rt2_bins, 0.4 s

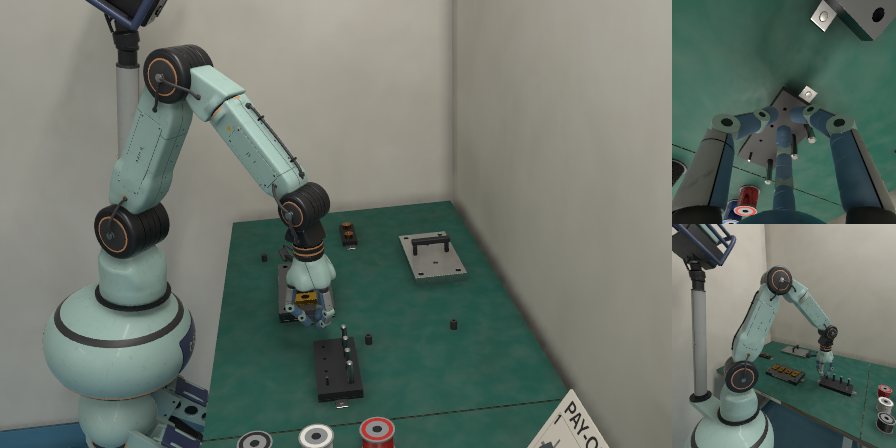R 342 -206 81, 0 3 -100, 100 9 0, 16, tips 0 -16 147, 14 8 146, -14 8 146. Base. Camera 369 -1341 817, 2 91 -42, 100 -6 -7

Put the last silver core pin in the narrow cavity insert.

0 135 59 125 127 127 133 226 128 128 128 128 128 128 128 128 128 128 128 128
